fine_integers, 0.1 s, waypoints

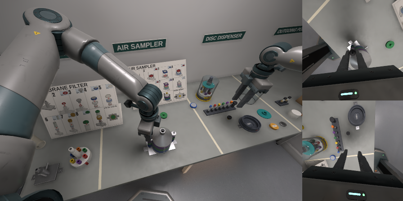R 606 -399 215, 0 1 -100, -100 -9 0, 42. L 398 44 149, 0 0 -100, 99 -16 0, 26. Base. Camera 136 7 676, 68 7 -73, 11 -99 0
60619,-39918,21540,-23128,21226,86,4240,39784,4407,14889,-23876,-20369,-39,2562,0,0,0

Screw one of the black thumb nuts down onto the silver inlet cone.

60608,-39870,21572,-23128,21222,45,4240,39783,4414,15112,-23813,-20451,-59,3142,14,43,-3
